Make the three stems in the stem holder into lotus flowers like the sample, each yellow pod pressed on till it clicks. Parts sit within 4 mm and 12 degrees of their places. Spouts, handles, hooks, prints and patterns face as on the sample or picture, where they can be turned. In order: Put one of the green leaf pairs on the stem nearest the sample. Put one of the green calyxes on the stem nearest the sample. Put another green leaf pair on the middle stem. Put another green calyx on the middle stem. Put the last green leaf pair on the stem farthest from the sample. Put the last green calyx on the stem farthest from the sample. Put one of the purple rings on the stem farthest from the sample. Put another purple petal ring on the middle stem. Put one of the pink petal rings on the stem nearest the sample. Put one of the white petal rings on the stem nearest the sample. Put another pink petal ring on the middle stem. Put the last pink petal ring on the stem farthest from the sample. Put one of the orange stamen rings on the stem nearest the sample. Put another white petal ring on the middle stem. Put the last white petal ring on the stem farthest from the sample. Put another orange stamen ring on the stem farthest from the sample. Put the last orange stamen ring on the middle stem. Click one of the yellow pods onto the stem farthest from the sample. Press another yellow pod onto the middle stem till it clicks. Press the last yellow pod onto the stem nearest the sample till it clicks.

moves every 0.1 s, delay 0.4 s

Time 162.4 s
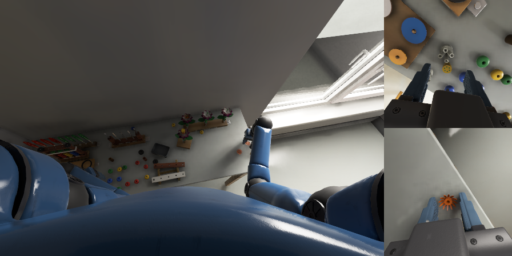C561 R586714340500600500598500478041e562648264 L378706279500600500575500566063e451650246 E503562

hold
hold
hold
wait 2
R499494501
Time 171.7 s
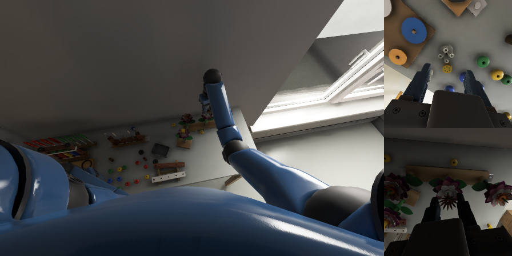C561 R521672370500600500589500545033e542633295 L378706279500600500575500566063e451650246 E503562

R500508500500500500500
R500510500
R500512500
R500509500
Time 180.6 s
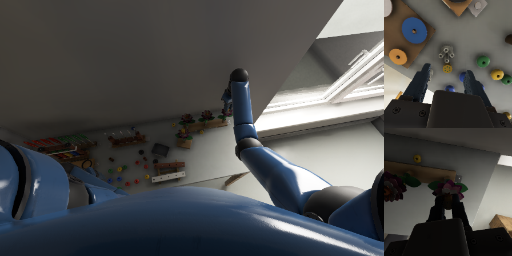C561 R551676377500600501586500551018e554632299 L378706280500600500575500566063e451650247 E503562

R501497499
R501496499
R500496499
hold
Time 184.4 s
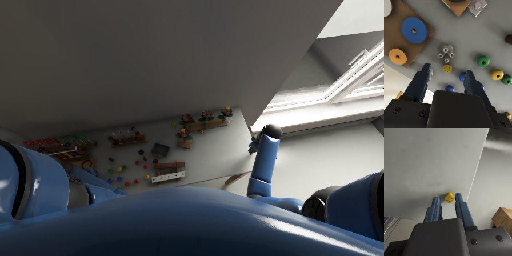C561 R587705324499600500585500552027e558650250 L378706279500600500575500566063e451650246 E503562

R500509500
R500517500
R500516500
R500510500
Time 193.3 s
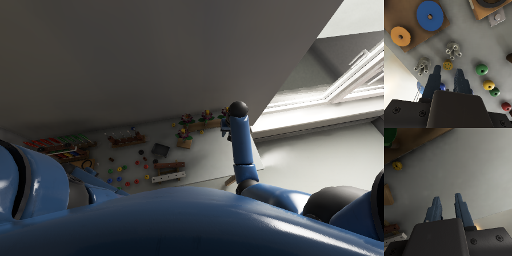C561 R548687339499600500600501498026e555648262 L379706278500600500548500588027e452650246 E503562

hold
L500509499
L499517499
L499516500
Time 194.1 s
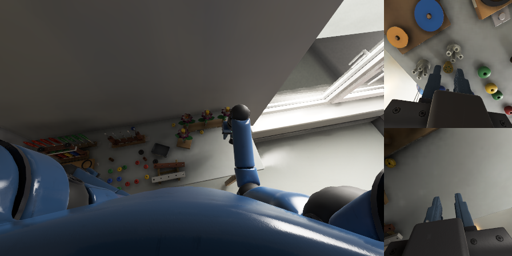C561 R549688337499600500600501498026e555649260 L379710278500600500548500588027e452650246 E503562

hold
L500500500500500501483
hold
hold
hold
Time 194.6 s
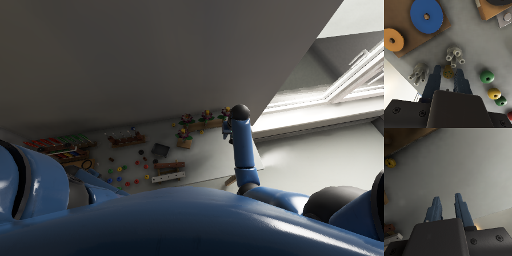C561 R549688337500600500600500498026e555649260 L379713278500600500548500588027e452650246 E503562

hold
hold
L500498500
L501488500
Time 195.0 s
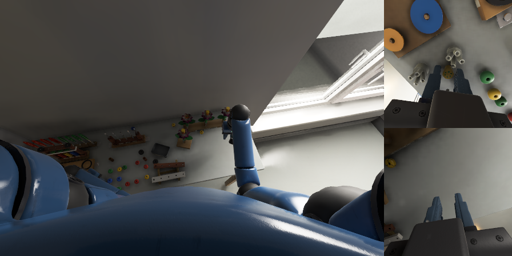C561 R549688337500600500600500498026e555649260 L379713278499600500548500588027e452650245 E503562

L504476502
L513467509500501499500
L522461516500503499500
L530463521500503500500
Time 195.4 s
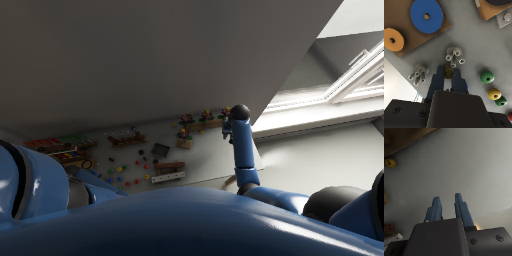C561 R549688337500600500600500498026e555649260 L379713278499600500548500588018e452650245 E503562

L536469525501503500500
L539475528501503499500
L541479530501503499500
L542482531501503500500
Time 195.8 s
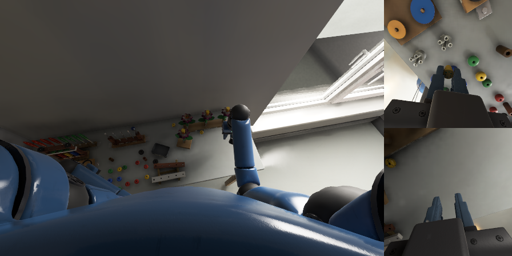C561 R549688337500600500600500498026e555649260 L384699282499600500550500587018e455650244 E503562

L542484531502503500500
L543485532504503500500
L544487533506503501500
L544488533506503500500
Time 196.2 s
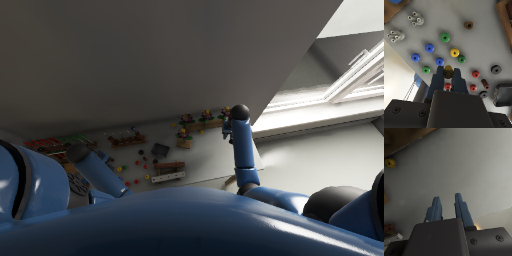C561 R549688337500600500600500498026e555649260 L401687294499600501553500585018e456650239 E503562

L544489533505503499500
L544491534505503499500
L544492534504503498500
L545492534503503497500
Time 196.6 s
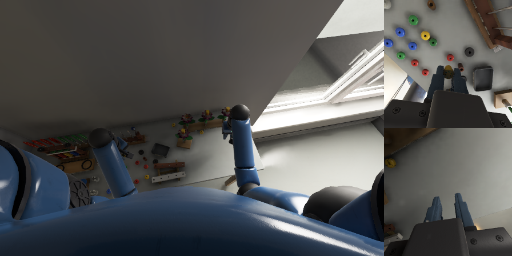C561 R549688337500600500600500498026e555649260 L422680310497600507558497582018e452650238 E503562

L546493533502503497500
L546493533502503498500
L546494533501503498500
L546495533500503498500
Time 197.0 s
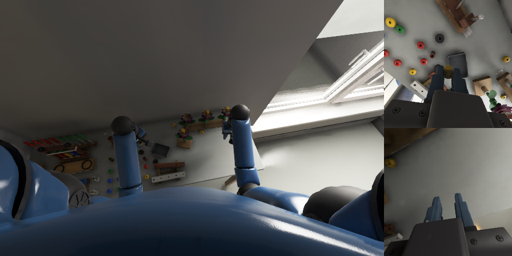C561 R549688337500600500600500498026e555649260 L442675325498599513561491579018e448650247 E503562

L545496533499503498500
L545496532498503499500
L545496532497503500500
L544497530496503501500
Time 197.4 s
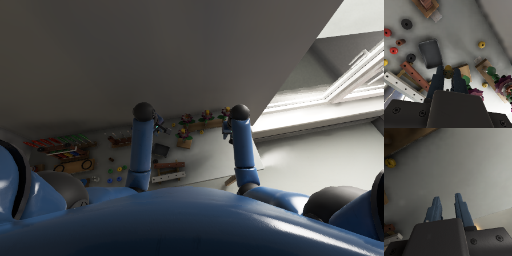C561 R549688337500600500600500498026e555649260 L459673338501599514564488576018e450650258 E503562

L541498527494503501500
L532499522494502501500
L521499515496501501500
L510499507
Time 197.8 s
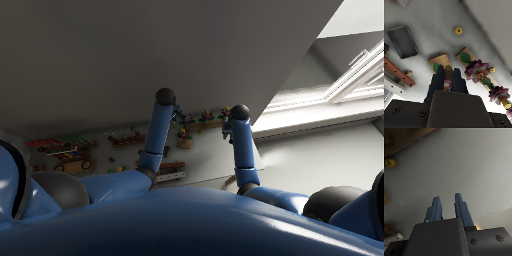C561 R549688337500600500600500498026e555649260 L481671354502599510568491573018e459643280 E503562

hold
hold
hold
L500503501498501500500
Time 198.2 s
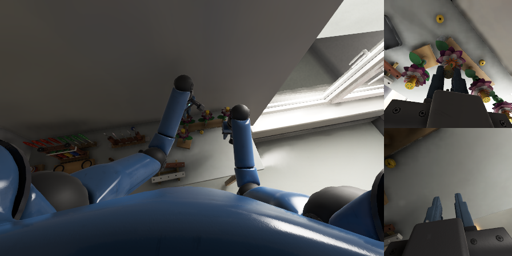C562 R549688337500600500600500498026e555649260 L493671362500600502569498572018e465638290 E503562

L500507501497501501500
L500508501
L500508500
L500508499
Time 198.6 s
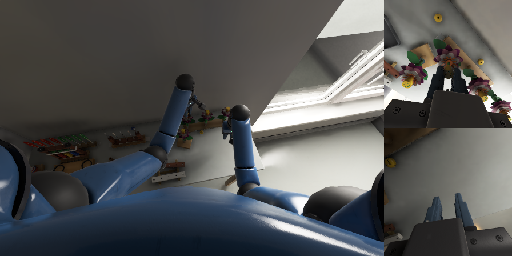C561 R549688337500600500600500498026e555649260 L494671363501600502570498572018e466637291 E503562

L500509499
L500511500
L500513500
L499513499
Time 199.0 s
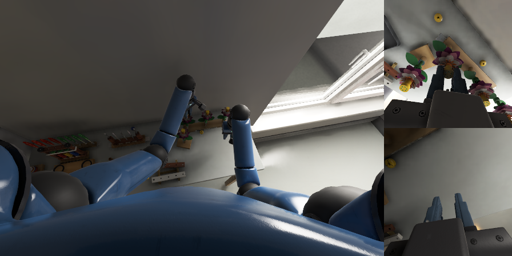C562 R549688337499600500600501498026e555649260 L494674363500600500570501571018e466637291 E503562

hold
hold
hold
hold
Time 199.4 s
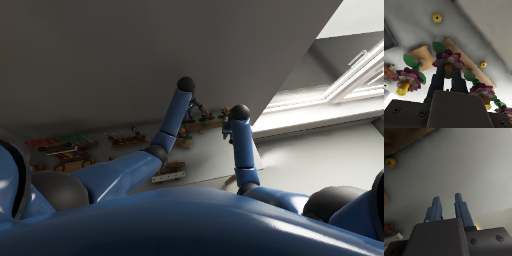C561 R549688338499600500600501498026e555649261 L494676364500600501570499571018e466637292 E503562

L499510498
L499509498
L499503499
L499498499
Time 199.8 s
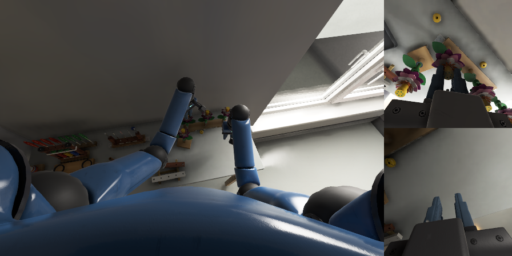C561 R549688337499600500600500498026e555649260 L494677364500600501570500571018e465637292 E503562

L499497500
L500497500
hold
hold
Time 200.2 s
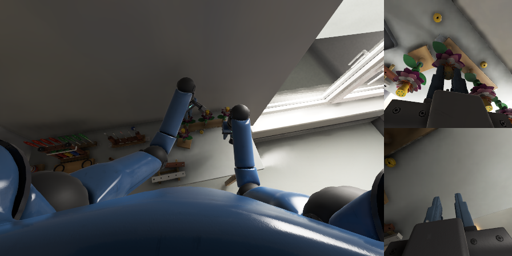C561 R549688337499600500600501498026e555649260 L494677364500600501570500571018e465637291 E503562

hold
hold
hold
L500502499
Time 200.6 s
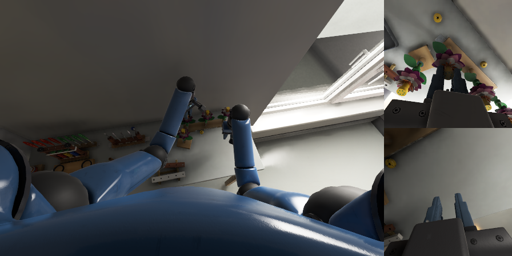C562 R549688337500600500600500498026e555649260 L494676363500600500570500571018e465637291 E503562

L500503499
hold
hold
hold
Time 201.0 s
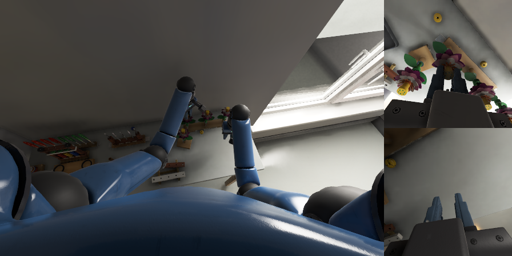C562 R549688337500600500600500498026e555649260 L494676363500600500570500571018e465637291 E503562

L500500500500500500538
hold
hold
hold
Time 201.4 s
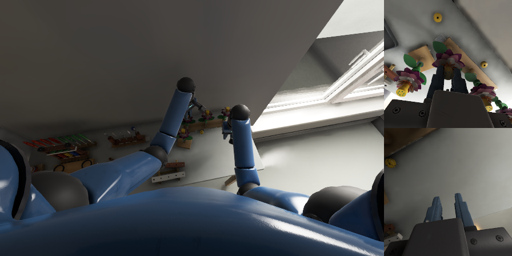C561 R549688337500600500600500498026e555649260 L494677363500600500570500571018e465637291 E503562

hold
hold
L499498500
L499491500
L497483499
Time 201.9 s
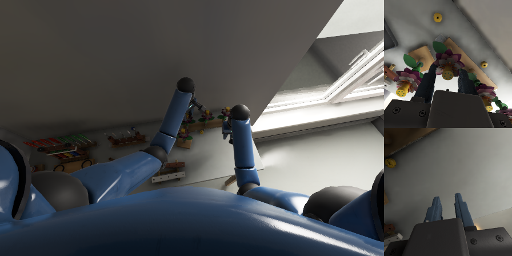C561 R549688337500600500600500498026e555649260 L494677363500600500570500571049e465637291 E503562

L486481496505500498500
L472483493509500497500
L462490490508500497500
L458496488506500499500
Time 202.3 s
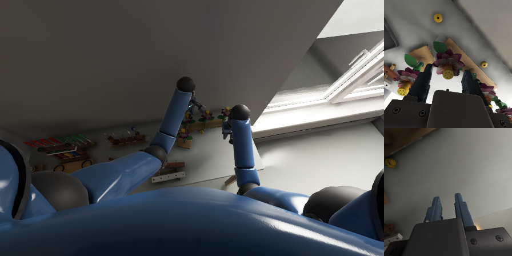C561 R549688337500600500600500498026e555649260 L493675363500600500570500571056e465637291 E503562

L460501488504500500500
L465503490502500501500
L474503493
L483502495
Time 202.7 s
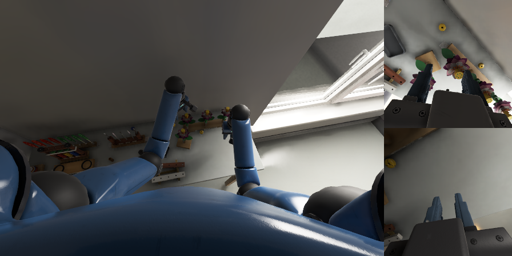C561 R549688337499600500600501498026e555649260 L480668360504599511570490571056e457643281 E503562

L492501497
hold
hold
hold
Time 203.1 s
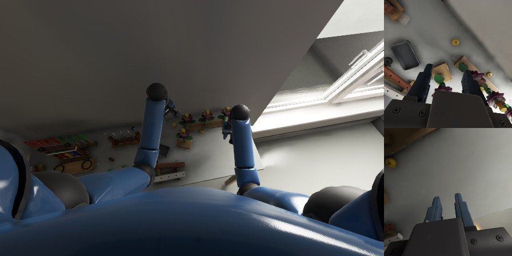C561 R549688337499600500600501498026e555649260 L467669355503599514570488570056e453646276 E503562

hold
hold
hold
hold
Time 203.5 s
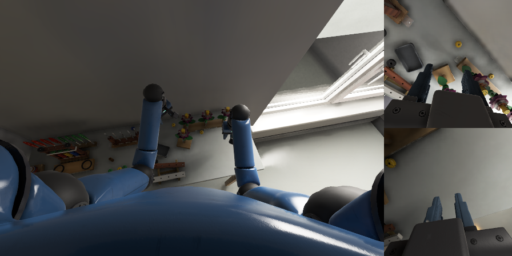C561 R549688337500600500600500498026e555649260 L465669355503599514570488570056e453646275 E503562

hold
hold
hold
hold
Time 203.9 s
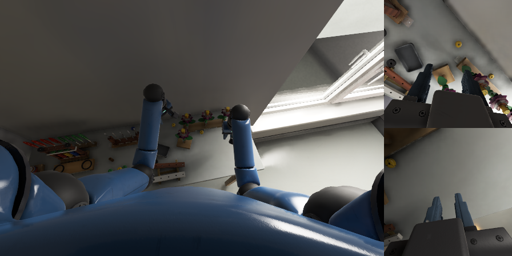C561 R549688337500600500600500498026e555649260 L465669355503599514570488570056e453646275 E503562

hold
hold
hold
hold
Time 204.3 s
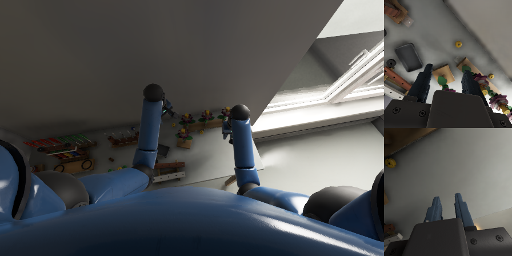C561 R549688337500600500600500498026e555649260 L465669355503599514570488570056e453646275 E503562

done
